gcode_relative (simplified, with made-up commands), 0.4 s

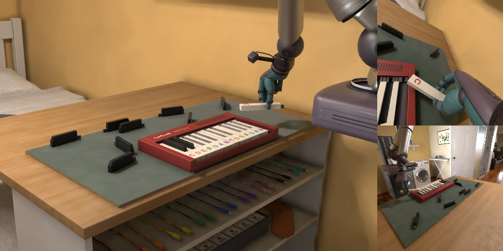R 443 -107 93, -1 -1 -100, 81 -59 0, 18, tips 15 30 124, 24 63 126, 7 63 125, -10 42 56, -22 42 51. Base. Camera -355 1107 496, 65 -69 -32, -72 -69 3

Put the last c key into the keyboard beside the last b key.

G91 G1 X2.9 Y22.6 Z0.6 A0.1 B-0.2 C36.2 S3.1
